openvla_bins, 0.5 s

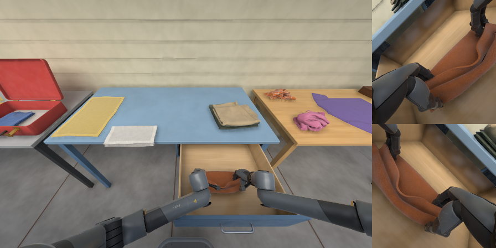R 305 347 719, 3 84 54, -17 -53 83, 40, tips 17 19 125, 26 73 127, 6 78 127, -15 76 123. L 83 346 723, -2 83 55, -17 54 -82, 41, tips 16 -19 125, 26 -76 126, 6 -77 127, -15 -78 123. Base. Head 0 43. Camera 1418, 0 -73 -68

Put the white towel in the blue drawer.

128 128 128 128 128 128 187 128 129 128 128 128 128 128 129 128 127 131 128 128 128 128 128 128 128 187 129 127 128 128 125 127 128 126 127 128 127 128 128 128 128 128 128
